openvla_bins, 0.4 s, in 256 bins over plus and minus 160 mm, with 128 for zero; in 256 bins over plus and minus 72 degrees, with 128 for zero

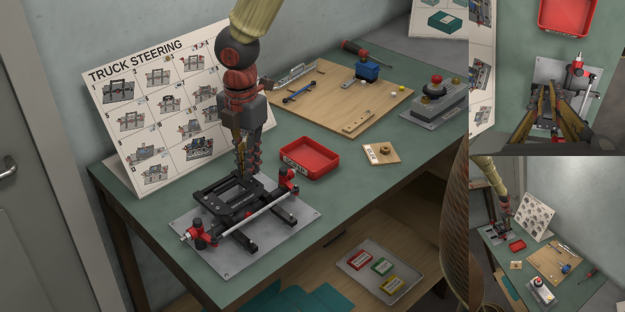R 26 24 1053, 8 79 61, 78 33 -53, 13. Base. Camera 1621, -7 -79 -61

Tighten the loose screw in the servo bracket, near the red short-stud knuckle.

123 128 129 121 58 74 24 128 128 128
